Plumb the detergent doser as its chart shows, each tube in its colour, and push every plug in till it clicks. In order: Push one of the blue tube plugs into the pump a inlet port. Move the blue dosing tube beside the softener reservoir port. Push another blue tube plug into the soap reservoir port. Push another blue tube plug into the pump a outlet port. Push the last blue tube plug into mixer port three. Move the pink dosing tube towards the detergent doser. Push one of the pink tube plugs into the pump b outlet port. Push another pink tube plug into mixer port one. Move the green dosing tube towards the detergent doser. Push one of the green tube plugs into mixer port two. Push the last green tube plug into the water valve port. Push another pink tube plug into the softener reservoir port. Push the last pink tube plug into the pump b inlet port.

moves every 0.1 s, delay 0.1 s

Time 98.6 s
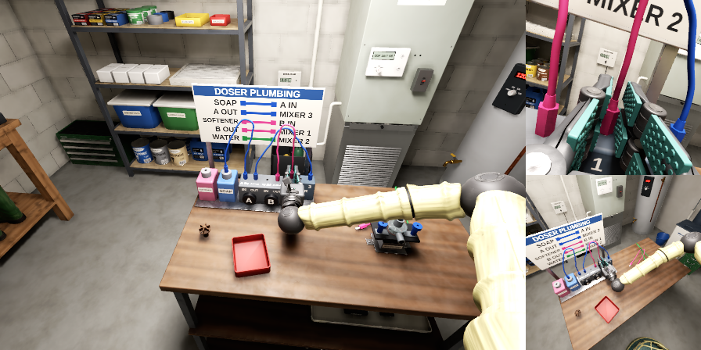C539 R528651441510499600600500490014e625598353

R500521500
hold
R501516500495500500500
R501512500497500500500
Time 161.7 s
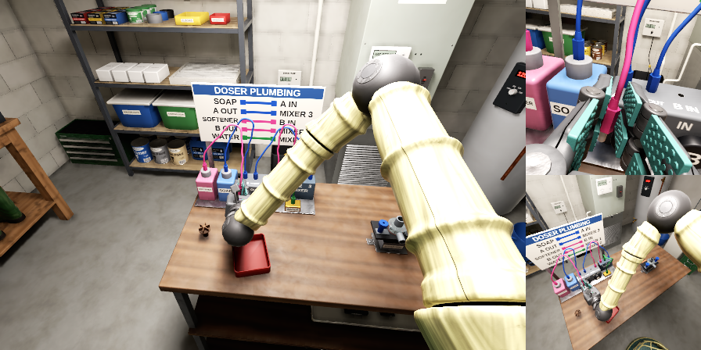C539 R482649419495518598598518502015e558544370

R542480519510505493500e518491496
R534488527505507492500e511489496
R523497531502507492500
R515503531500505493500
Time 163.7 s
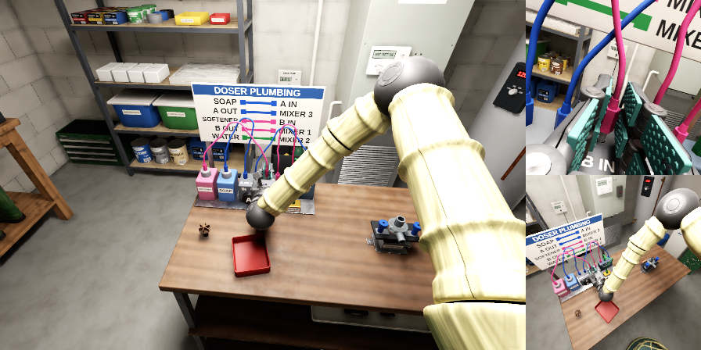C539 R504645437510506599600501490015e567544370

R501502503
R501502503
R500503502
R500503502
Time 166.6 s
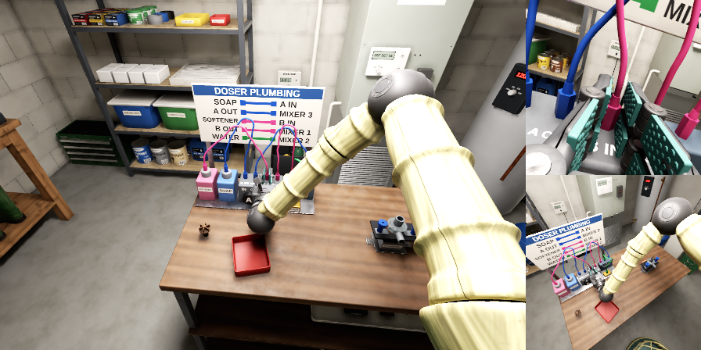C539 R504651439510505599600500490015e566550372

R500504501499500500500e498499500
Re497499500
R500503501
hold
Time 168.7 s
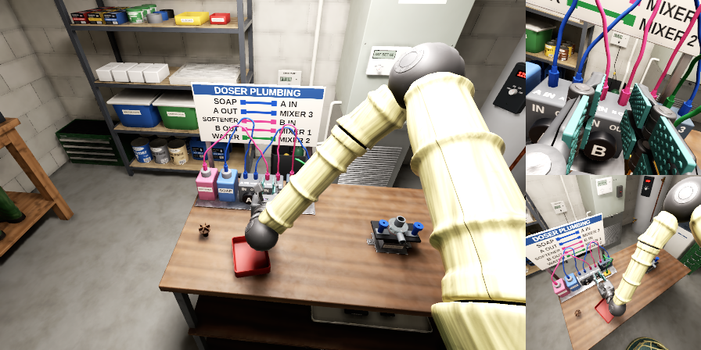C539 R505640409509518598600500491030e572538367

R523477456472500503500e562456465
R532481463469499503517e574459455
R541484471469499503500
R548487478470500504519
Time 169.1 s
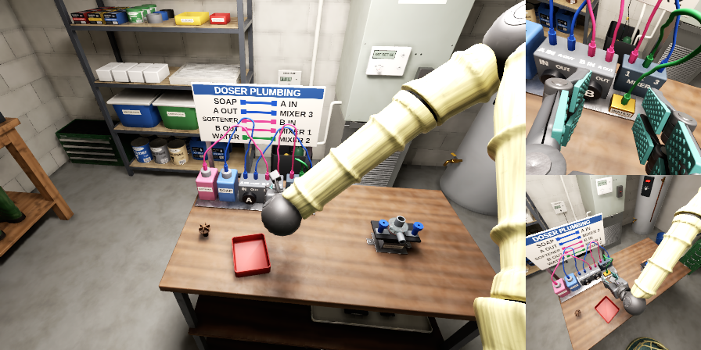C539 R519631390507561579600500491059e605517347

R551489483470500504500
R552489484471500504500
R550488485474500503512
R547489486477500503500
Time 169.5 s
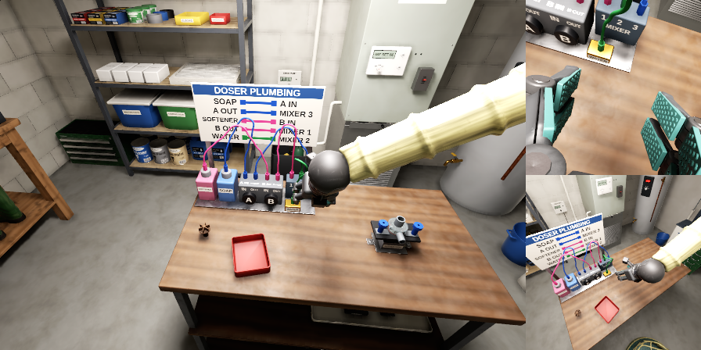C539 R538627384503585552600502491077e629512327

R537491490482500502505
R525494493489500501500
R514497497494500500500
hold
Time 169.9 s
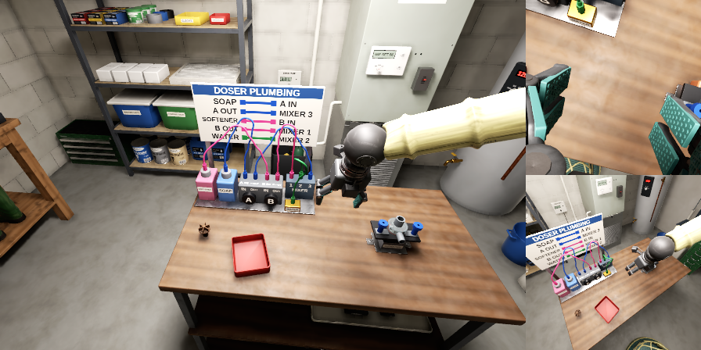C539 R553623379499595532600504491090e647515309

hold
R499500500500501500500
hold
hold
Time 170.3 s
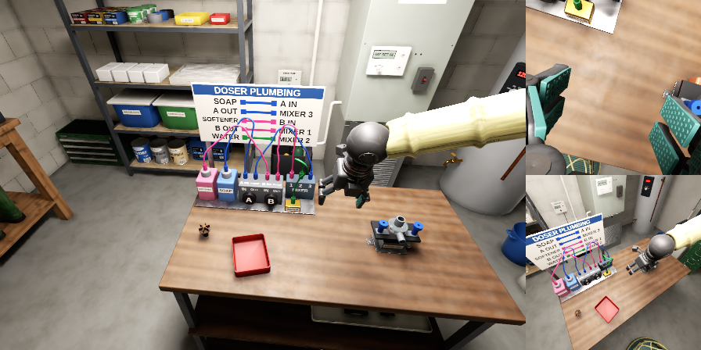C539 R553623379500595531600503491090e647515309

hold
hold
hold
hold
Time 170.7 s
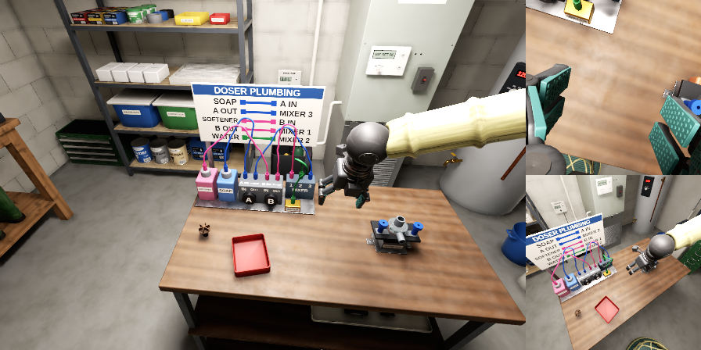C539 R553623379500595531600503491090e647515309

hold
hold
hold
hold
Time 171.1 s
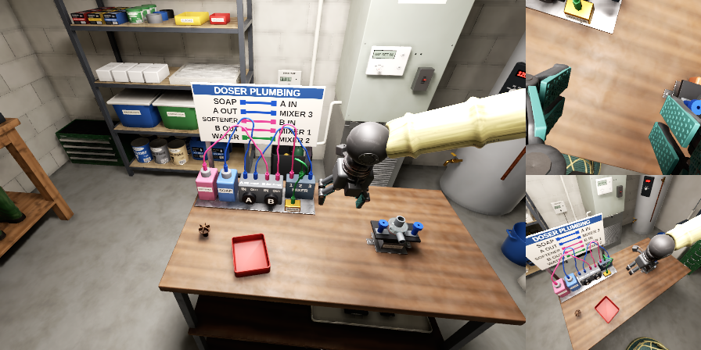C539 R553623379500595531599503491090e647515309

done
